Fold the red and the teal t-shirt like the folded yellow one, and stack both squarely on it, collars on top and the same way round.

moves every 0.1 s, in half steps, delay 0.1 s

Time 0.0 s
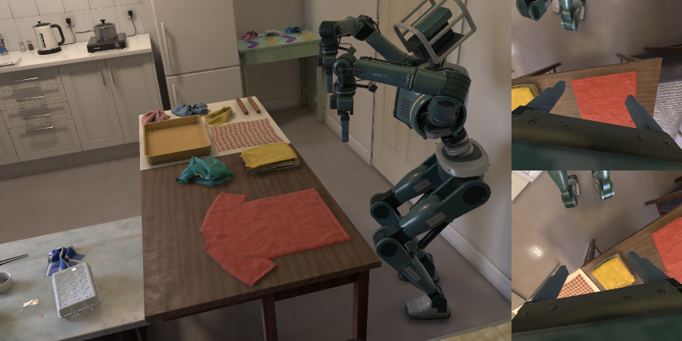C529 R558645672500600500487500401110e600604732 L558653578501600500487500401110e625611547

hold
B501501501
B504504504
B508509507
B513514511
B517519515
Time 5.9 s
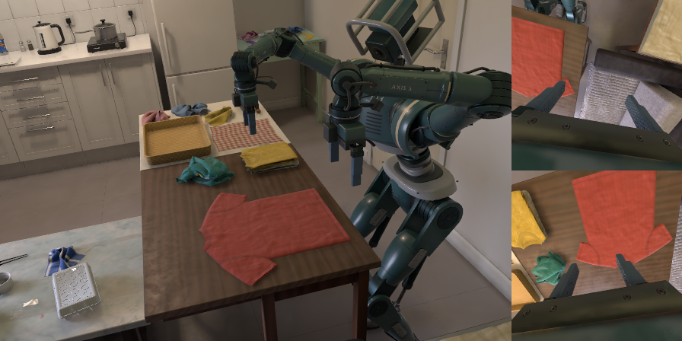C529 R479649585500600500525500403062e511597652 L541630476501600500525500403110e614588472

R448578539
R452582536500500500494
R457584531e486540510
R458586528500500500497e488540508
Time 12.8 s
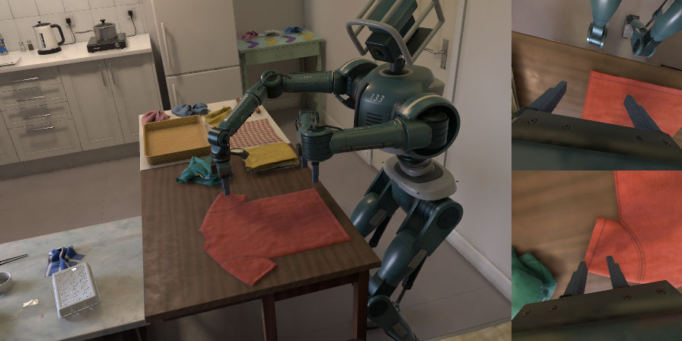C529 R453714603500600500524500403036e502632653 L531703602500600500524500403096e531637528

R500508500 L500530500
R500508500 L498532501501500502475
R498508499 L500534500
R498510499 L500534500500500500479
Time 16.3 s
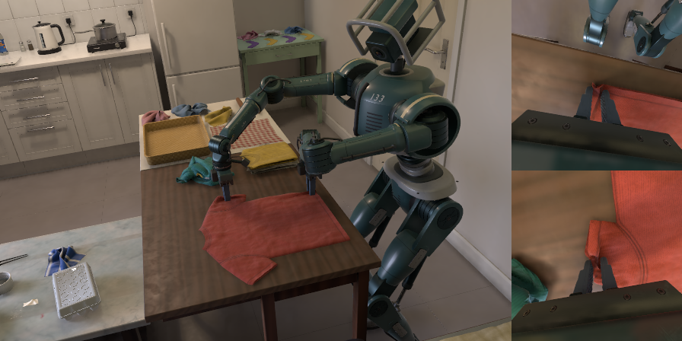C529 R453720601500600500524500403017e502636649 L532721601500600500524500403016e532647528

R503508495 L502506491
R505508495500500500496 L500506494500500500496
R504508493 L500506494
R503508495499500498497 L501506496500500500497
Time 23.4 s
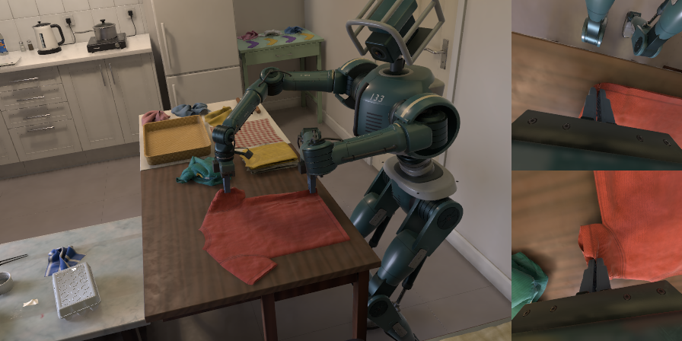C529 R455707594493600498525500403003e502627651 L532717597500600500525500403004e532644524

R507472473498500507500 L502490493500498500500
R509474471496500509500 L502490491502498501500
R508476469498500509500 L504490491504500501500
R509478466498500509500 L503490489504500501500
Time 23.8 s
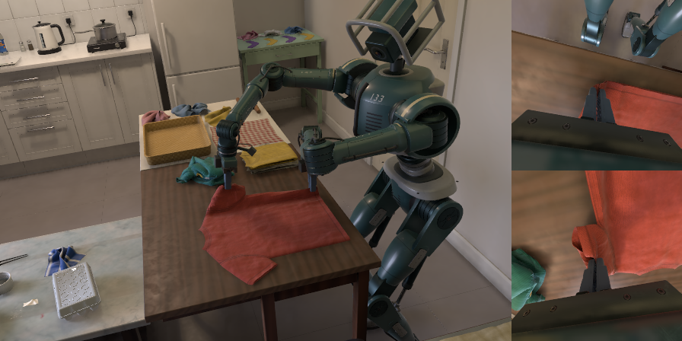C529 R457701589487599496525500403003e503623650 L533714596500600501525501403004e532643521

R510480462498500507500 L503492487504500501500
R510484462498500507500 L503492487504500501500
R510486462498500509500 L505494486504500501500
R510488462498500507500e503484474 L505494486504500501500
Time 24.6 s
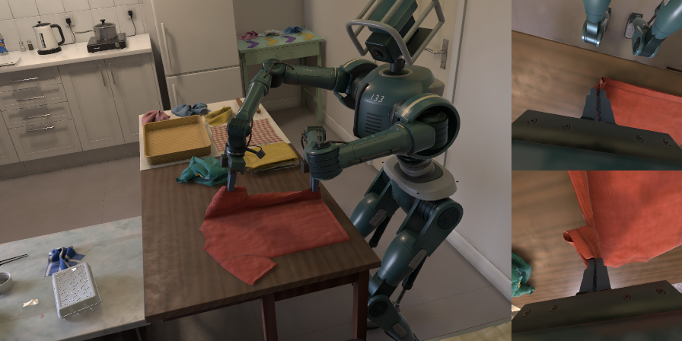C529 R461695573476597494525500403003e503618641 L534711590498600507525508403004e534642512

R505498486499500502500 L503500495502500499500
R501500496
L500500500
hold
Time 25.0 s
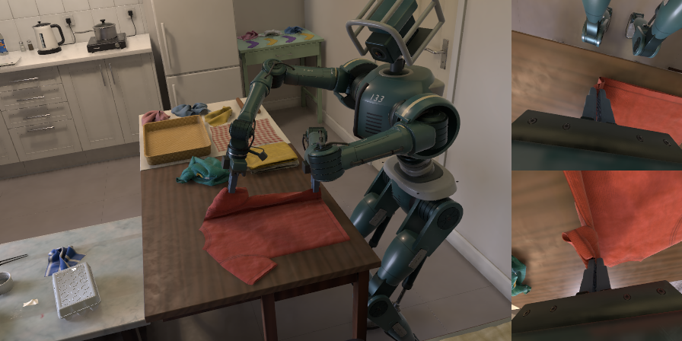C529 R461695571475597493525499403003e504618640 L535711589498600508525509404004e534642511

hold
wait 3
R502500491503500503500 L501500498504500501500
R505502480505500505500 L500500494509500502500
R507502471506498507500 L502502491511500503500
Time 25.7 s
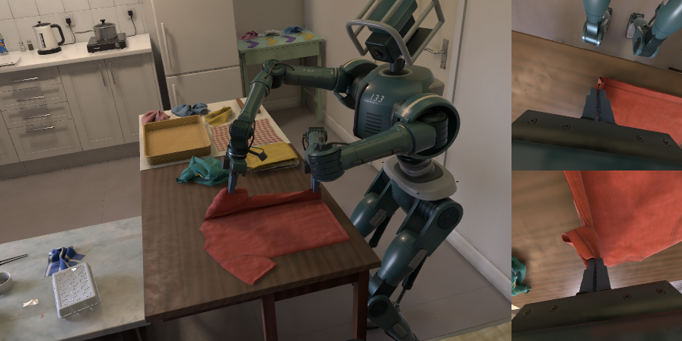C529 R461695570474596494525501403003e504618637 L535711589498599510525510404004e535643509

R509504471507498509500 L502502491514500505500
R509508466509500510500 L502502491516500504500
R509510464509500510500 L503502489518500503500e521508457
R510512462509500512500 L505502488520502505500e525506454
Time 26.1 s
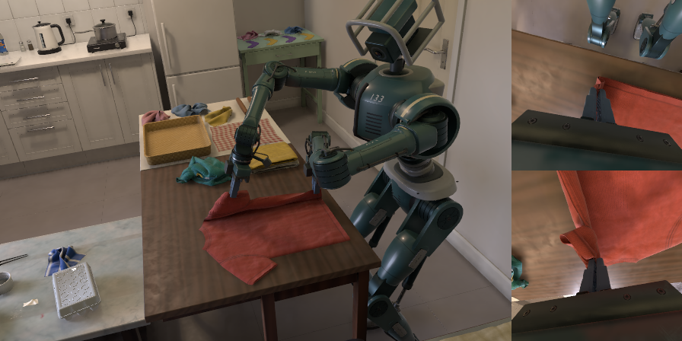C529 R463696563468595499525508404003e505618628 L535712587495598521525521405004e539645500

R508514462509498512500 L503502489520502505500
R510518462510498514500 L503504487520500505500
R509520466510500514500 L503506487522500506500
R509522466512498513500 L503506489522500506500
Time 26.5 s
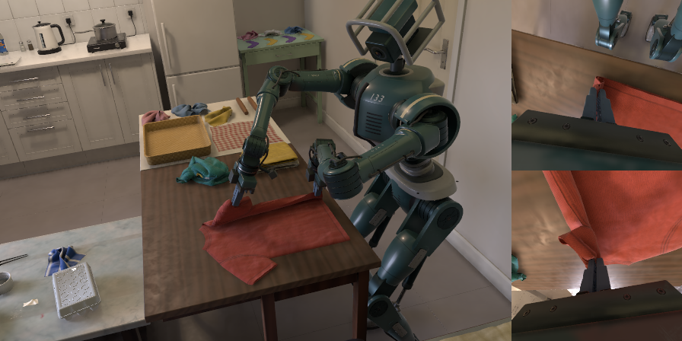C529 R465699555459591506525517405003e509620616 L536712584491593535523536410004e546648490

R506522469512498513500 L503506489522500506500
R507526473512496513500e515540455 L503506489522500504500
R506532476514496513500e515552463 L502508491520500505500
R504534478512498513500e517554462 L502508493518500505500
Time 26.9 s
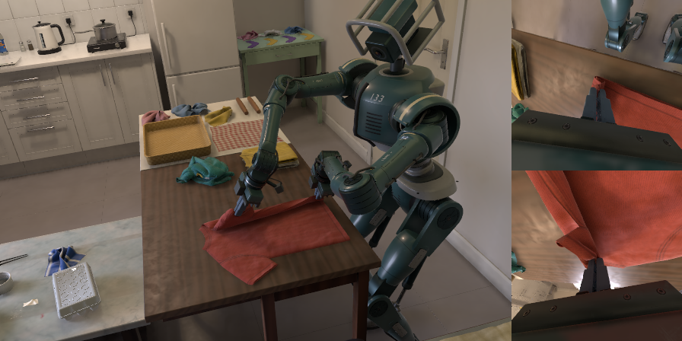C529 R467705549450586513524528407003e512628606 L536714582488586550521551417004e555652481

R505534480512498513500 L502508493518500505500
R506532484511496511500 L502508493518500503500
R505528486509496510500e514554482 L500508494516500504500
R502526491507498509500e511552487 L501506496511500503500
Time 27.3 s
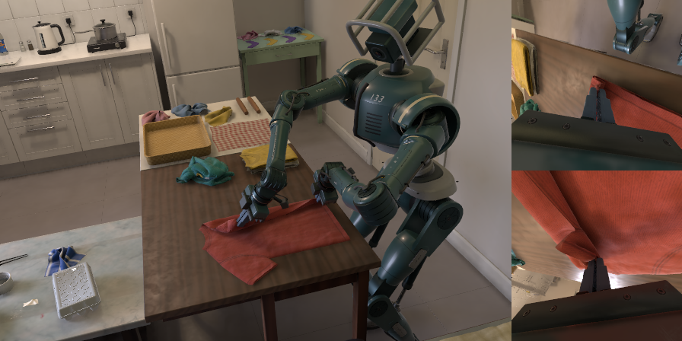C529 R468711544443580519523539411003e517638600 L537715581485578560519562424004e562655476

R501524496505500505500e513538486 L501506496509500502500
R501514496503498503500
L500502500502500501500
hold
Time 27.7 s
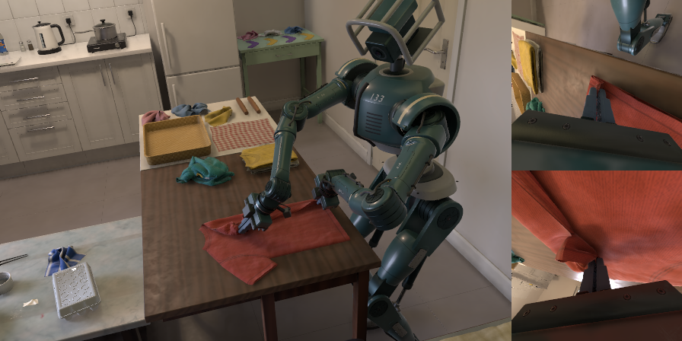C529 R468716543440577522523542412003e518643598 L537716580484575564519566428004e564656474

L500500500
hold
R501500502502502499500
R500498506504502499500 L499500502
R499498511506502498500e499510502 L500500506
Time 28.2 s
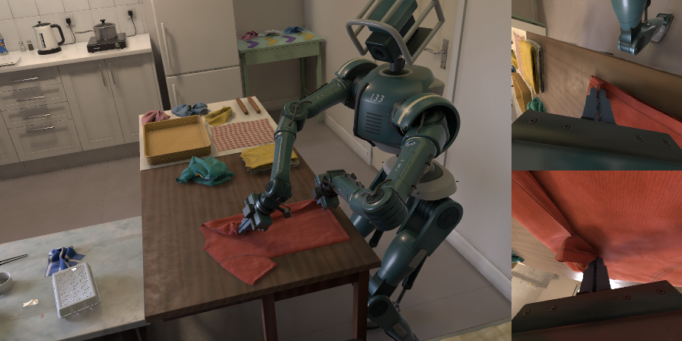C529 R468715544440577523522543412003e519643598 L537716580483574565518567428004e564656474

R496498516510502497500e501512502 L498500509
R495498520512502497500e501510502 L498500509
R497498519512502499500 L498500509
R497498519510504499500 L498502509
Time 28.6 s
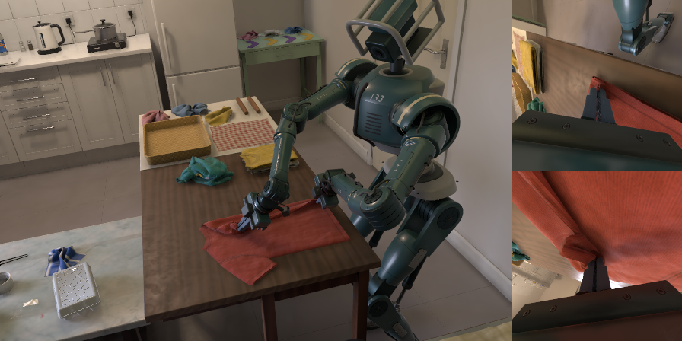C529 R467715547442576529522549415003e518645598 L537716582483575565518567428004e563657476

R498498515508504498500 L498502507
R497498511506502498500 L499500504
hold
hold
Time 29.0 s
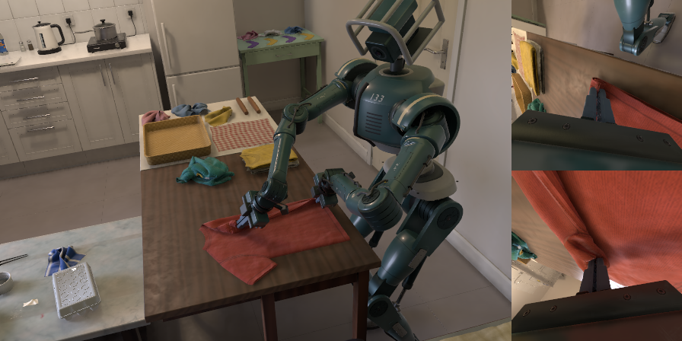C529 R467715550443575534521553418003e519646598 L536716583483575565518567428004e562658476

R500500500
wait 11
R500506492493502498500 L499502498506500500500
R500510485488502493500 L501502498511500501500
R501508489490500494500 L501502498509500502500
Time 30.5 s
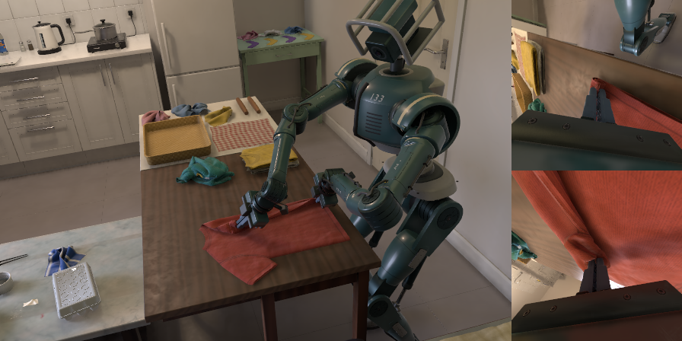C529 R467715549444577532521550416003e519646598 L536717583483573567518569430004e564658475

hold
R499500498
hold
hold
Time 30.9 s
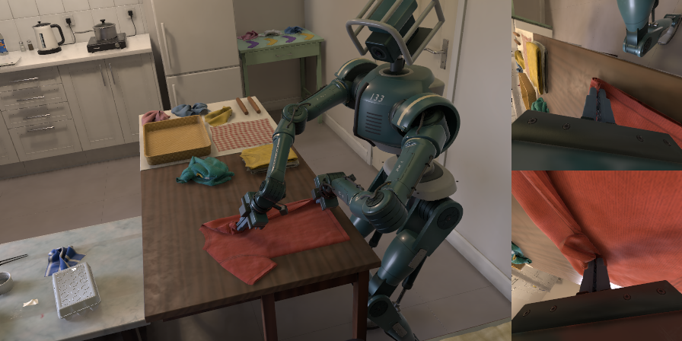C529 R467716548446579530522547414003e519646598 L536717583483571568518571431004e565659475

hold
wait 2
R504502491497498503500 L501500496
R509502479491496507500 L502500493
R511502472490496509500 L504500491502502499500
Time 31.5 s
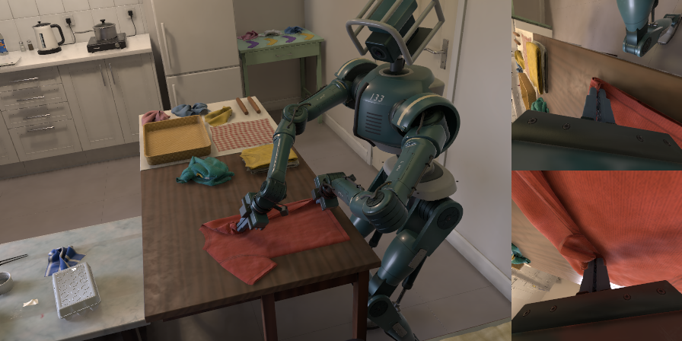C529 R468716546443578527522545414003e519646598 L537717582483571568518571431004e565658474

R510500475492496508500 L502502491
R506502484495496504500 L500502494500500500500
hold
R498500501498500501500
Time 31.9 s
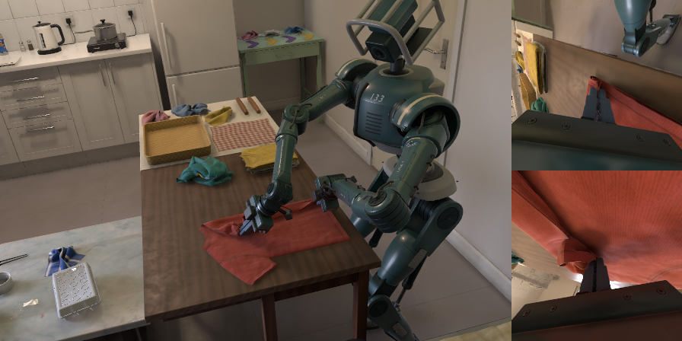C529 R469717543440577522522542412003e519646598 L537717581483571569517571432004e566657473

hold
hold
hold
R500500500500500500504 L501500502500500500508
hold
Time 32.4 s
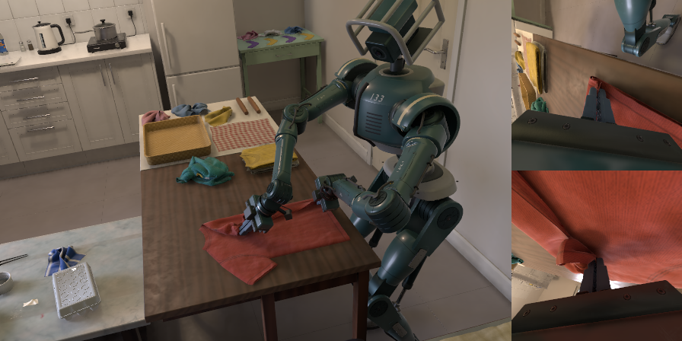C529 R469717543440577522522542412003e519646598 L537717581483571569517571432005e566658473

R500500500500500500505 L500500500500500500510
L500498500500500500504
R500498500500500500505 L499498498500500500497
hold
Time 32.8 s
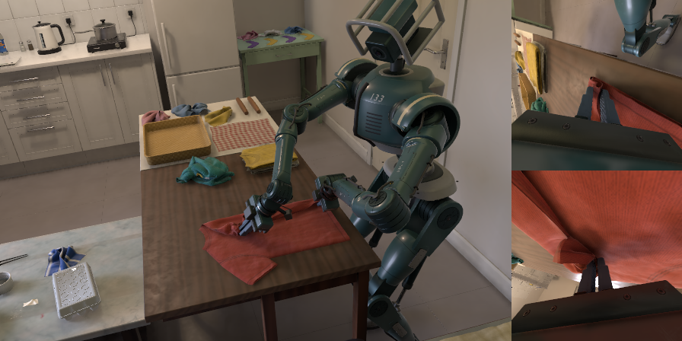C529 R469717543440577522522542412011e519646598 L537717581483571569517571432008e566658473

R499498498 L500500500500500500503
hold
R502500499500500500506 L500498500500500500506
R500498500
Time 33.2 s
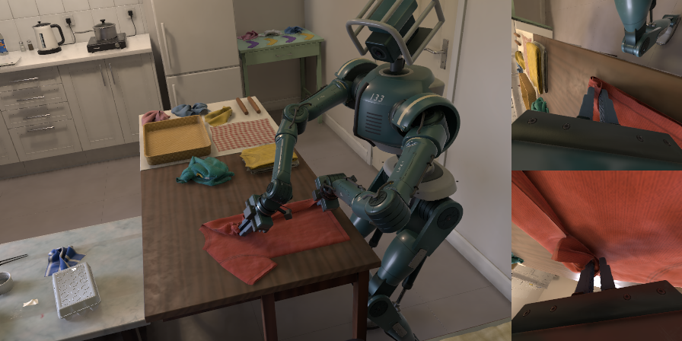C529 R469716542440577522522542412016e519646598 L537717581483571569517571432016e566657473

R499496498500500500503 L501496498500500500504
R500496494498500501500 L503496495
R505494488495498504500 L503494489
R509492481493498504500 L505492482
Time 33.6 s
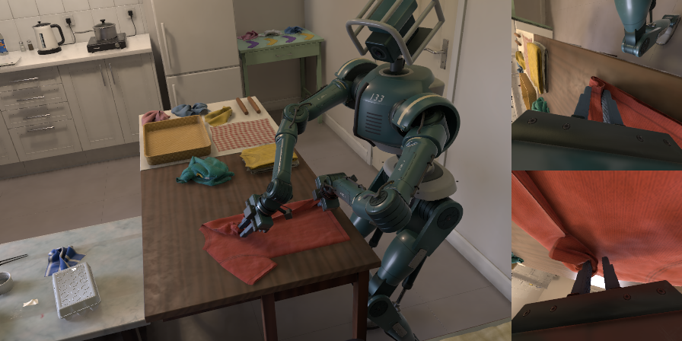C529 R469715541440577521522541412021e519645598 L537716580483571569517571432021e567656472

R512490476491498505503 L506490476500500500503
R516486475489496505500 L506488469
R518482483488496501503 L508486469496500499500e516468481
R519478493486500494500 L507482473487500497500
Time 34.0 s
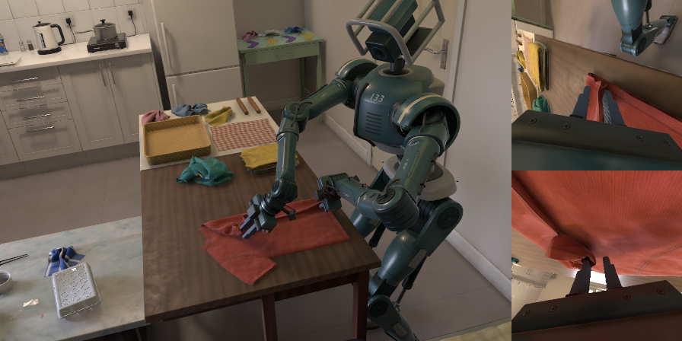C529 R472713537437576514523536409027e518643598 L539714574483571569518571431024e571651468

R519474501484502486503 L506480476478500494505
R521468507483502484500 L506478478475500492500
R521462509483502484500 L505476480476500494500
R522458513486502485500 L505476482478500496500
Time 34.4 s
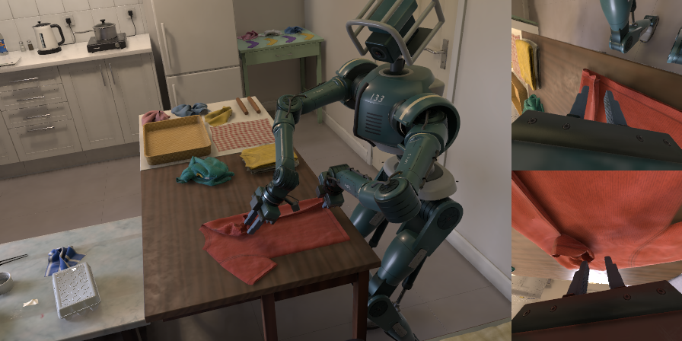C529 R476707537444583505525522406030e512637606 L540709569486581557520559421029e568644469

R521456517486502487504 L503474482480500495504
R522456519486502487500 L504474484480500495500
R520458521488502487500 L504474484482500495500
R518460522491502488500 L503476487484500496500
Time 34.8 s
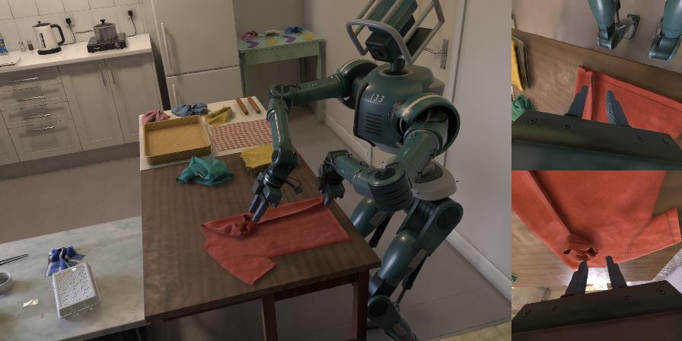C529 R481697540452588496525509404034e507631616 L541704565489589544522545413033e565638470

R516462521491500490500 L503478489486500495503
R514466521492500492500 L504480491486500495500
R511474518494502493503 L502484493489500497500
R507486509
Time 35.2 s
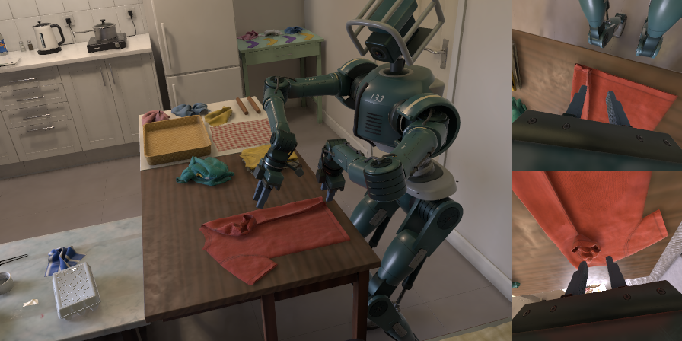C529 R484690545458590490525501403035e505627624 L542699563492594534523535409036e562633472

hold
hold
hold
hold
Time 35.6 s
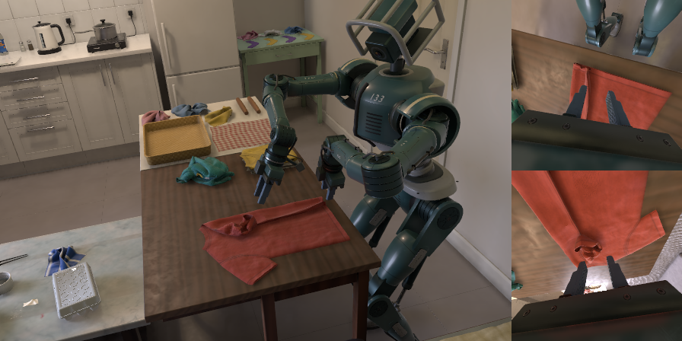C529 R485688546459591490524500403037e505627625 L542699563492594533523534409036e561633472

hold
R504502514 L498496484498498501500
R506502529501500496500 L495494466496496499500e524482483
R509500539 L493492458493496498500e528480480
R511498541500500494497 L492492455493496496500
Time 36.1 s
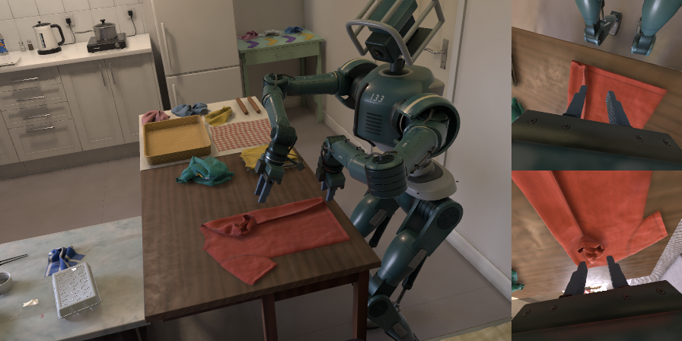C529 R486689550461592491524500403037e504626629 L541698558492595531525532409036e565630470

R512500544502500493500 L493492452491496496500
R513500546502500493500 L490490449491494498497
R516500550502500493500 L490490447489494497500
R516500552502500491500 L489490445489494497500
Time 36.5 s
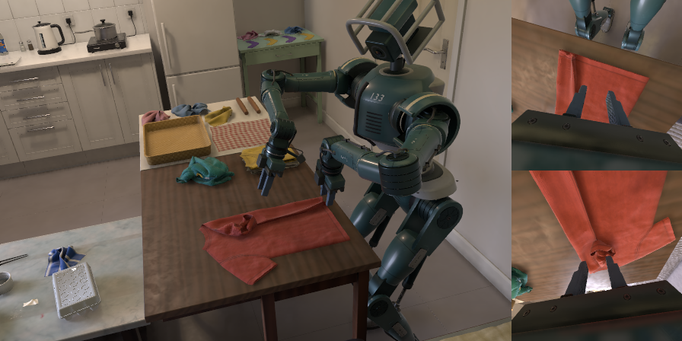C529 R489689559465593491525500403034e502625639 L539696548493597525529526408033e572628466

R516500552502500491500 L487488445489494497500
R519500553504500491500 L485488446488494495500
R521500552504500491500 L484490450488494495500
R523500552503500489497 L483492453486494495500
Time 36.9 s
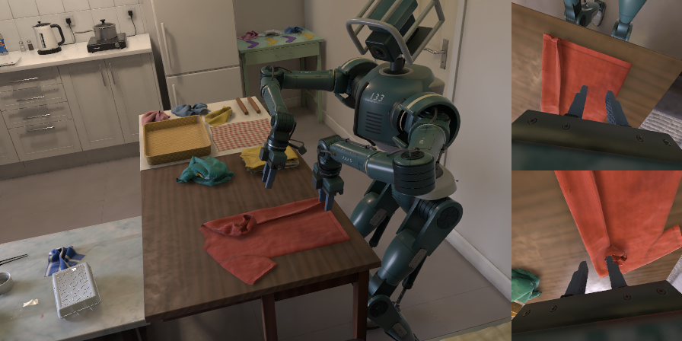C529 R492689570471595493525500403034e502625649 L536693536495599516533517407033e577627463

R524502551503500489500 L484492457486492495497
R524502549503500489500 L484492463486492495500
R525502545503500489500 L482494474484492496500
R526500541503500489500 L481496484484492496500
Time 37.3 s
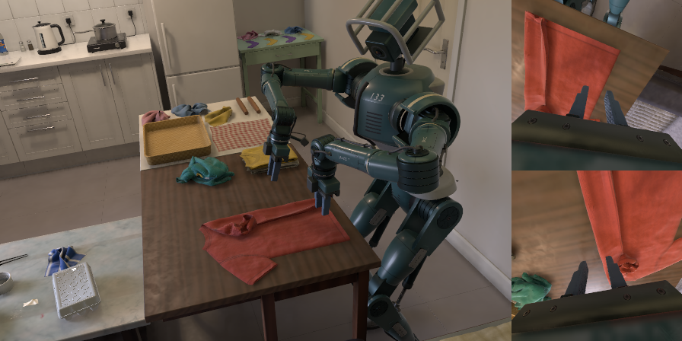C529 R497689581478597494525500403031e503625659 L533692528498600507538507408030e576625464

R527502538502500491500 L478498494489488499500e473486516
R530502535502500491500 L471500502494484502500e475484515
R534502534502500491500 L459500509495482504500e466490520
R538504533502500491500 L443500511495482505500
